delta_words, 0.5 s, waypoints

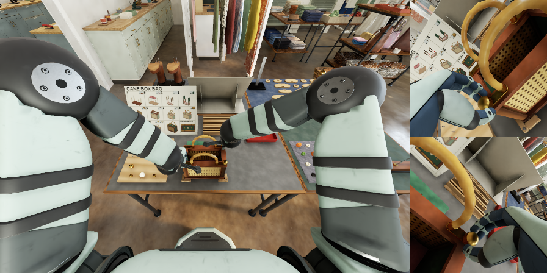R 89 532 383, 1 100 -1, 15 1 99, 19, tips 13 25 103, 20 58 105, 5 55 104, -8 34 50. L -95 533 292, 0 100 0, 1 0 -100, 20, tips 15 -24 104, 20 -57 105, 5 -57 105, -9 -34 51. Base. Head 0 50. Camera 679, 0 77 64, 100 0 0

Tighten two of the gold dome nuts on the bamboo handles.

R right 1 ccw 50 tipleft 1 close 2t500501501i500497500m500501501r500500505 L right 2 up 1 away 2 ccw 51 close 9t499491498i499504499m500505499r500500503 B500500500 E501500
